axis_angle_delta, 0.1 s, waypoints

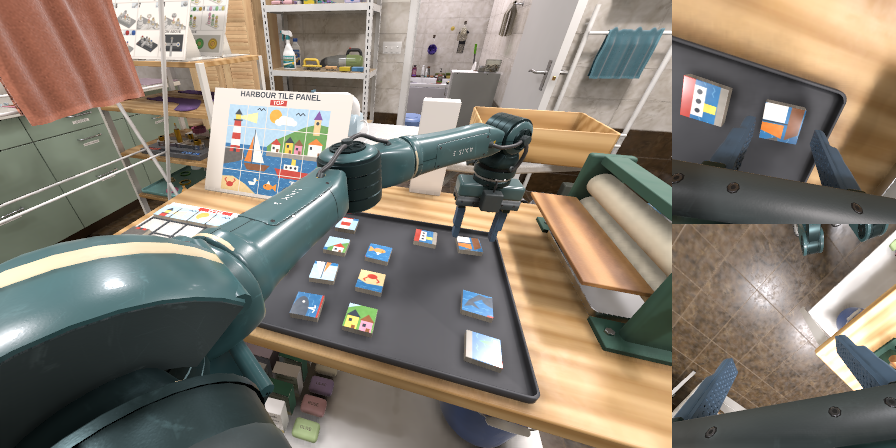R 380 -338 1098, 0 0 -100, 0 100 0, 110. L 633 240 844, 0 -1 -100, 59 -81 1, 62. Base. Head 49 34. Camera 88 66 1197, 55 62 -56, 75 -66 0

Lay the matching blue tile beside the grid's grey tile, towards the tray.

right position: 0.0 0.0 0.0
left position: -0.2 0.0 -1.0; rotation: -0.63 0.17 -0.76 0.5
base: 0.0 0.0 0.0
head: -0.6 0.0
